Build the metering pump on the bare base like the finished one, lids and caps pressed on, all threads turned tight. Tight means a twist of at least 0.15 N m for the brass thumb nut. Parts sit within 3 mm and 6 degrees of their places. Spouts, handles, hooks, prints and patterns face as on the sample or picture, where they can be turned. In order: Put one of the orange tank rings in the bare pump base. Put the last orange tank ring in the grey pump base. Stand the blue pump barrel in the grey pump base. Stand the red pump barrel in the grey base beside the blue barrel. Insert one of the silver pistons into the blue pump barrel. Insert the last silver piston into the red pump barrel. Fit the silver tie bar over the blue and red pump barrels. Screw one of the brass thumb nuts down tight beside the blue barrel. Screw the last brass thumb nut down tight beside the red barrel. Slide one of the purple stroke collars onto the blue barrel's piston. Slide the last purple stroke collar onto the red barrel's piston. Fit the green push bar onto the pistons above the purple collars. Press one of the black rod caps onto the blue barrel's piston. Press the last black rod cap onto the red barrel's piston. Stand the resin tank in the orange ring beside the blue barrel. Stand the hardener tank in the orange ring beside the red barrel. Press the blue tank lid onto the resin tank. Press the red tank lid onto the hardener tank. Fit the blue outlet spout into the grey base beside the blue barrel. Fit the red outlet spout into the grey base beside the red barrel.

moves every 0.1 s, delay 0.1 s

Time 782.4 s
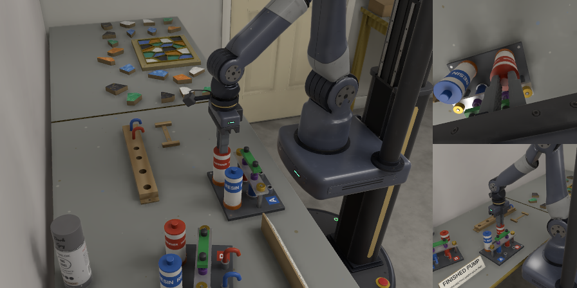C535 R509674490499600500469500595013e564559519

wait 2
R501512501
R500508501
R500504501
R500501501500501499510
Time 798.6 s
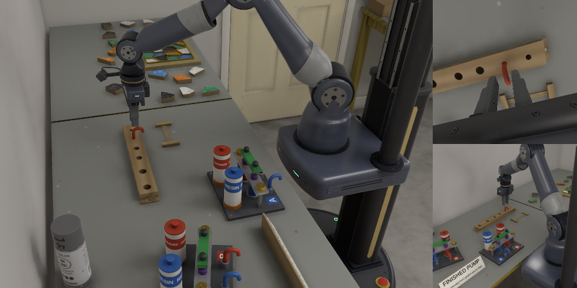C535 R444683533495600498468500595023e520581532

hold
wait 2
R502499500
hold
hold
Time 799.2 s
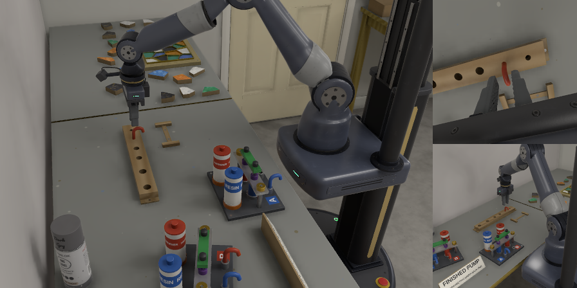C535 R444683533495600498468500595023e520581532

hold
R501505500
R501512500500501500500
R501516500
R501516500
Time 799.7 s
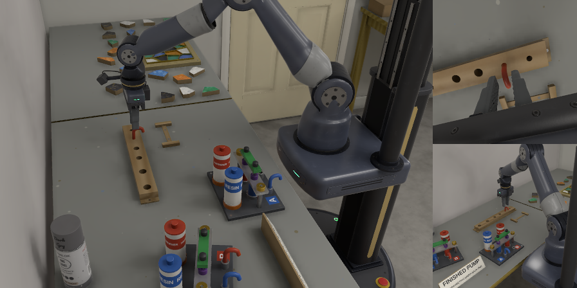C535 R444687533495600498469500595023e518583532

R501516500
R501513500
R501507500
hold
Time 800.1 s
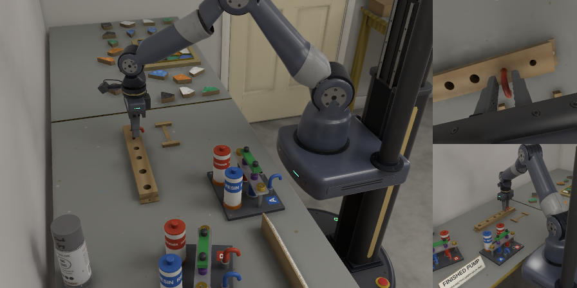C535 R445693533495600498469500595023e516585532

hold
R501499500500500500477
hold
hold
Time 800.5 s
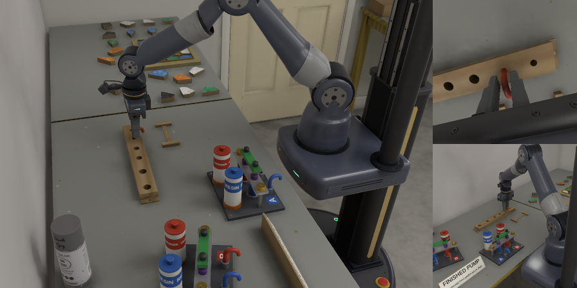C535 R445693533495600498469500595009e516585532

hold
hold
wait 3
R500495500
R500490500
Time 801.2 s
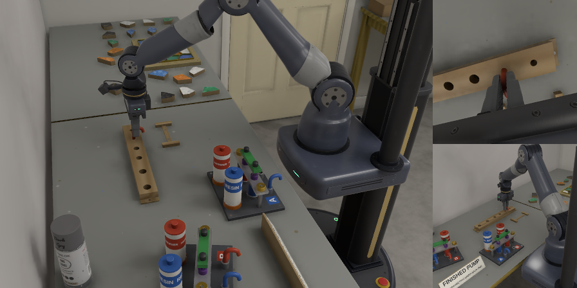C535 R445692533495600498469500595009e516585532

R500482500
R502477499
R513474495
R527476489
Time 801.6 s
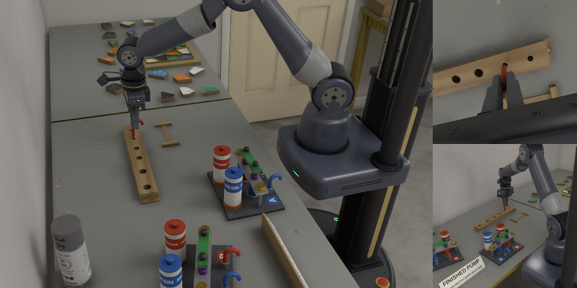C535 R447684532495600498469500595009e521580531

R538480484500500499500
R545485481
R548488479
R548489479500500499500
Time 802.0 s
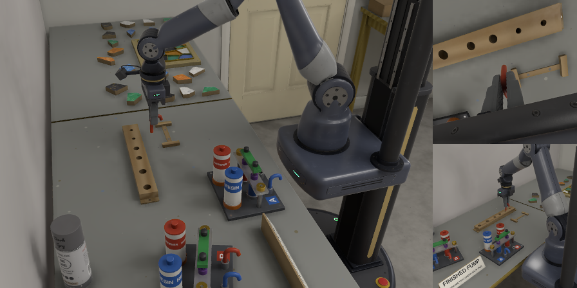C535 R465677524495600498469500595009e536569528

R549489479
R548489480500500498500
R548489480
R548489480
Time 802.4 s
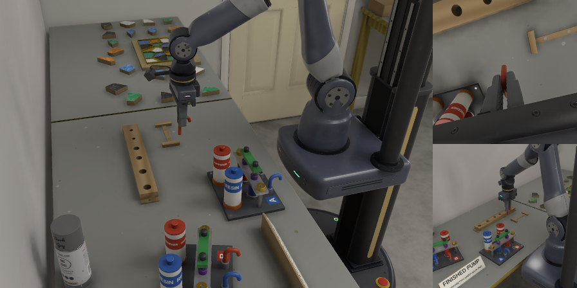C535 R486672516497600499469500595009e553561525

R549489479500500499500
R547489479
R547489479500500499500
R548489479500500498500
